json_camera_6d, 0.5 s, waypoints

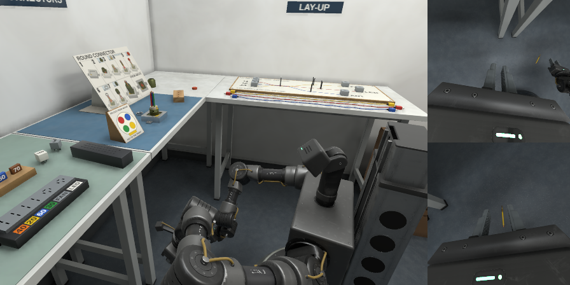R -32 522 1412, -52 46 71, 63 -36 69, 37. L -150 405 893, -36 71 60, 52 -38 76, 13. Base. Camera 1292, 1 -89 -45
{"right": {"position": [-0.032, 0.522, 1.412], "rotation": [-0.578, -0.810, 0.102, 0.626, -0.359, 0.692], "gripper": 0.037}, "left": {"position": [-0.150, 0.405, 0.893], "rotation": [-0.771, -0.592, 0.235, 0.523, -0.377, 0.764], "gripper": 0.013}, "base": [0.000, 0.000, 0.000]}

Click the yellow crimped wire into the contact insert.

{"right": {"position": [-0.035, 0.631, 1.461], "rotation": [-0.461, -0.885, 0.072, 0.698, -0.311, 0.645], "gripper": 0.027}, "left": {"position": [-0.150, 0.405, 0.894], "rotation": [-0.771, -0.592, 0.236, 0.523, -0.377, 0.764], "gripper": 0.013}, "base": [0.000, 0.000, 0.000]}
